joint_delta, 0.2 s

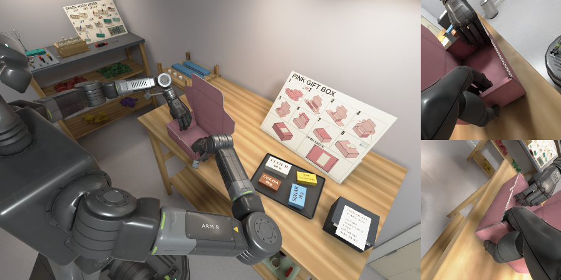R joints 54 48 -63 109 78 -56 -34, 443 -118 840, 17 1 -99, 16 99 4, 3, tips 16 42 122, 22 61 125, 4 60 124, -12 59 121, -27 58 109. L joints 74 26 -73 63 106 -77 -74, 535 95 851, 0 0 -100, 24 97 0, 25, tips 16 -32 123, 21 -70 126, 4 -74 125, -12 -72 122, -27 -71 109. Torso joints 276. Base. Camera 12 -473 1530, 56 41 -72, 58 -81 0

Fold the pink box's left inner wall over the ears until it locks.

R494496492490489499499497t502525487i499484494m500493497r500496498l500499500 L500502501498500498497483t501490496i499511497m500503499r500502499l500503500
